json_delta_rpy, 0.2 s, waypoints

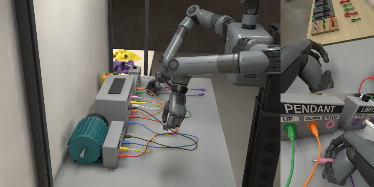R 511 -266 -2, 19 33 -92, 75 -66 -8, 0, tips 16 34 106, 25 55 107, 6 44 71, -13 40 63. L 410 471 202, 37 -6 -93, 29 -94 17, 10, tips 17 -28 108, 26 -65 109, 6 -44 75, -13 -41 67. Base. Camera 389 1640 847, 9 -91 -40, -99 -11 1

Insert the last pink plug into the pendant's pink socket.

{"right": {"position": {"x": -1.3, "y": -3.2, "z": -1.2}, "rotation": {"roll": 0.0, "pitch": 0.1, "yaw": -0.1}, "thumb": {"thumb_x": 4.9, "thumb_y": 23.2, "thumb_z": -11.9}, "index": {"index_x": -1.8, "index_y": -19.6, "index_z": -14.5}, "middle": {"middle_x": 0.0, "middle_y": 0.0, "middle_z": -4.0}, "ring": {"ring_x": 0.0, "ring_y": 0.0, "ring_z": -2.7}}, "left": {"position": {"x": 1.5, "y": -1.0, "z": 0.3}, "rotation": {"roll": 0.0, "pitch": 0.3, "yaw": -0.3}, "grip": 0.11, "thumb": {"thumb_x": -0.1, "thumb_y": 0.4, "thumb_z": 0.2}, "index": {"index_x": -0.4, "index_y": 0.0, "index_z": 0.0}, "middle": {"middle_x": 0.0, "middle_y": 0.2, "middle_z": 0.4}, "ring": {"ring_x": -0.1, "ring_y": -0.3, "ring_z": 0.5}}, "base": {"forward": 0.0, "left": 0.0, "turn_left": -0.1}}
